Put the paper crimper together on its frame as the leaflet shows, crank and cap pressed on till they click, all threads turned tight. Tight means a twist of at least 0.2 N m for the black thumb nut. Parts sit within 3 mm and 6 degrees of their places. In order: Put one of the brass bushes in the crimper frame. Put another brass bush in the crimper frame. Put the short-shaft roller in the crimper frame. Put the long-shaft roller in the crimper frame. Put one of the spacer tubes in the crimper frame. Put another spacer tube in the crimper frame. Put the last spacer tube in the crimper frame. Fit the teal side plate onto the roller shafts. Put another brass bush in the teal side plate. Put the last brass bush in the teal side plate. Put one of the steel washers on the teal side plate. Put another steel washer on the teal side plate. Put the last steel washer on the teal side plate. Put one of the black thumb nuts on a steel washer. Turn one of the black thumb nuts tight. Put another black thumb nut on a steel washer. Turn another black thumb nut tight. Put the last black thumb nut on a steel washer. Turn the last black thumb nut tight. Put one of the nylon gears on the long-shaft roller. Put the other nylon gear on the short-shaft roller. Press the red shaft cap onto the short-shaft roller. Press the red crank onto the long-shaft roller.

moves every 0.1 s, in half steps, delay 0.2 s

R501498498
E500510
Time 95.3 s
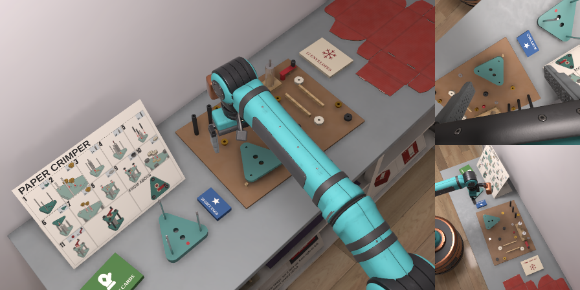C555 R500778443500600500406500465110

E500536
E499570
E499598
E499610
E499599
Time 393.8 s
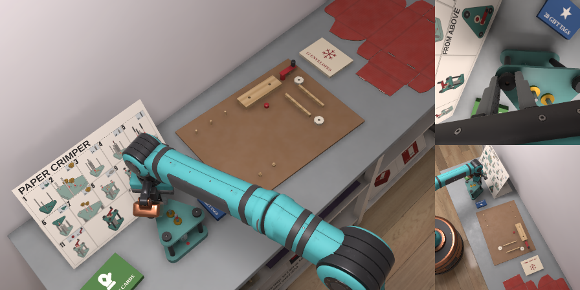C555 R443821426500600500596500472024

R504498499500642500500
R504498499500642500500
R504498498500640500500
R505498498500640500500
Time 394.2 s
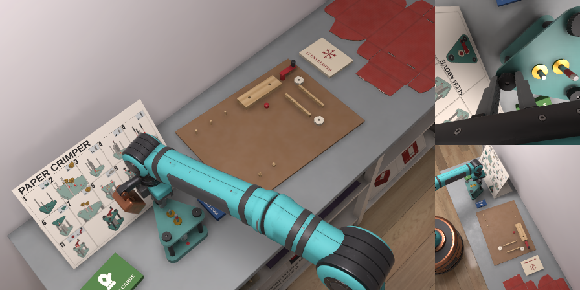C555 R443821426500600500548500412024

R504498499500640500500
R504498498500642500500
R506498497500642500500
R506498498500642500500
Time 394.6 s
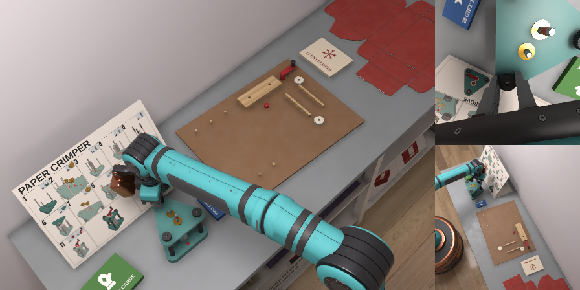C555 R443821426500600500473500404024

R505498497500642500500
R506498497500642500500
R505498496500642500500
R503498497500642500500
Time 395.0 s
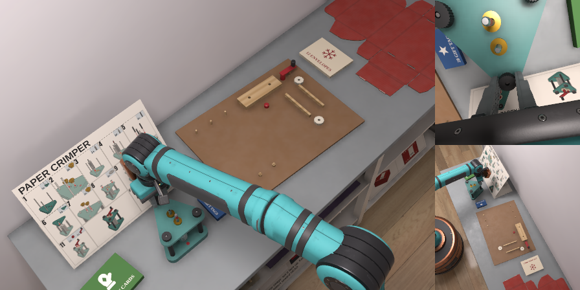C555 R443821426500600500408500460024

R505498497500640500500
R504498496498640500500
R504498497498640500500
R503498497498642501500
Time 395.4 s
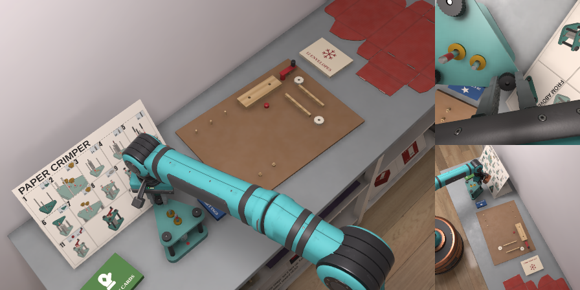C555 R443821426500600500404500526024

R503498498500642500500
R503498497500642500500
R502498497500642500500
R503498497500642500500
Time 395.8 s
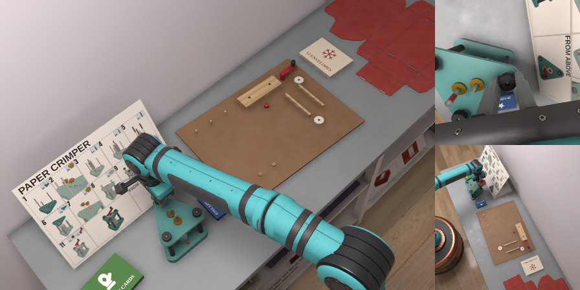C555 R443822426500600500459500591024

R503498497500634500500
R502498498500598500500
hold
R503498497498522501500
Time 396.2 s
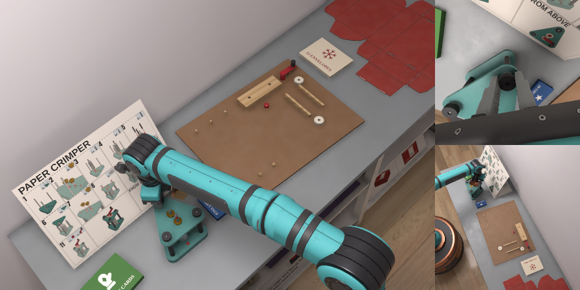C555 R443822426500600500530500595024

hold
hold
hold
R502496499500500500500
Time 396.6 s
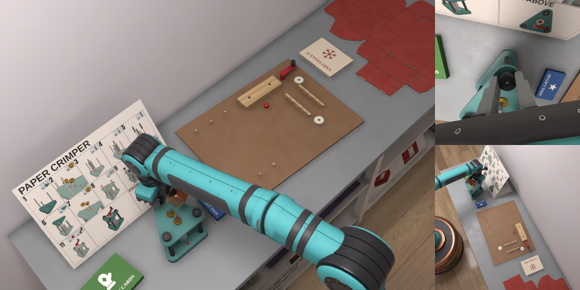C555 R443822426500600500539500592024

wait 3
R502498499500454500510
R502498499500410500509
R502498499500372500500
R502498498500356500500
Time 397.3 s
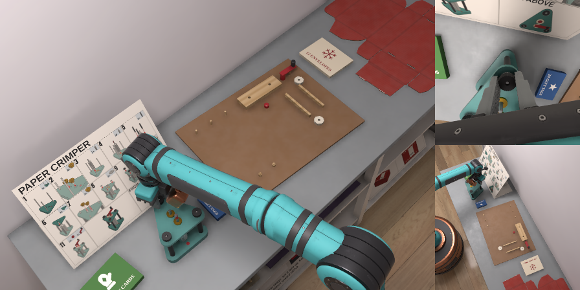C555 R443822426500600500530500595024

R502498498500350500500
R502498498500348500500
R503496499500348500500
R503496499500350500500
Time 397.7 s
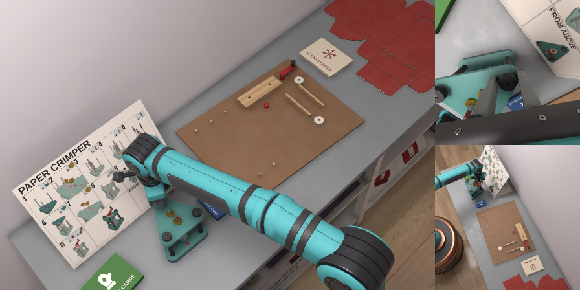C555 R443822426500600500454500589033

R504496499500350500500
R503498498500348500500
R504498499501348502500
R502496498500348502500
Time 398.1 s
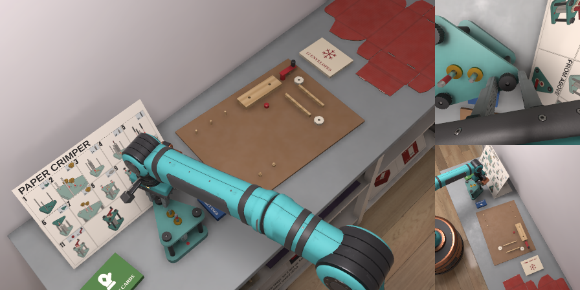C555 R443822426501600500403501526033

R502496498500348502500
R502496499500348500500
R503498499500348500500
R503498500500350500500
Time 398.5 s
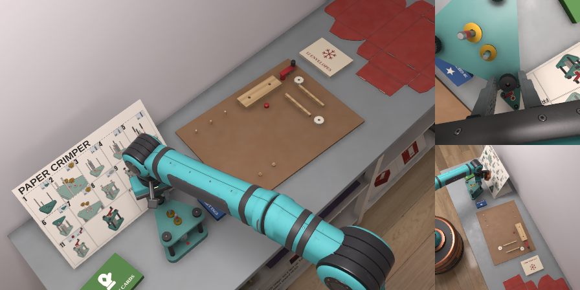C555 R443822426500600500423500437033

R503498500500350500500
R502496499500350500500
R502496499500348500500
R502496500498348500500
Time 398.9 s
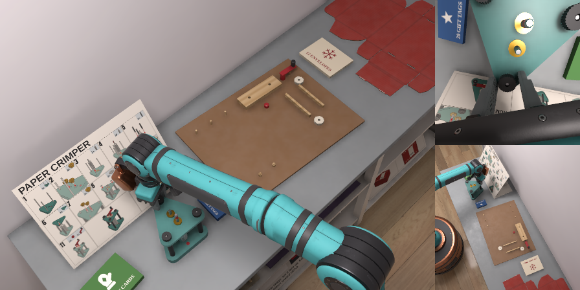C555 R443822426500600500484500401033

R502498498498348500500
R503498499500348500500
R503498499500348500500
R503496500500348500500
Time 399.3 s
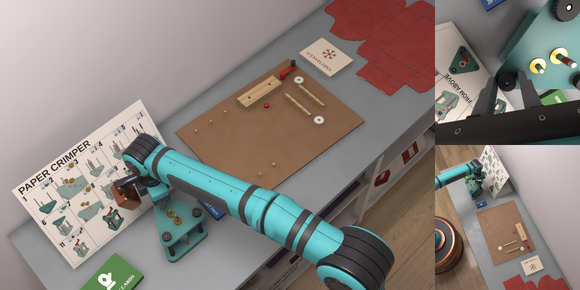C555 R443822426500600500563500422033

R502496499500348500500
R502498499500350500500
R502498498500350500500
R502498498500354500500
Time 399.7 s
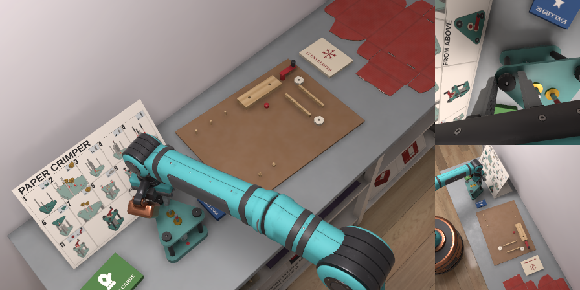C555 R443822426500600500600500495033

R502496499500390500500
R503496499500436500500
hold
hold
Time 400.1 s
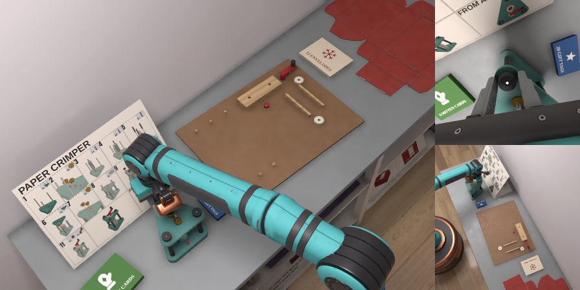C555 R443822426500600500577500563033

hold
R501498499500500500500
hold
R501498499500520500488
R503496500500560500500
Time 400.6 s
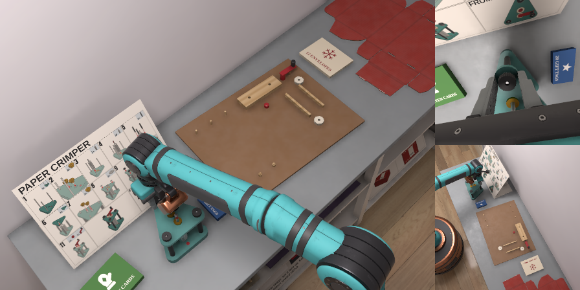C555 R443822426500600500573500568033

R503496500500600500500
R503496500500628500500
R503496499500638500495
R503496499500642500500
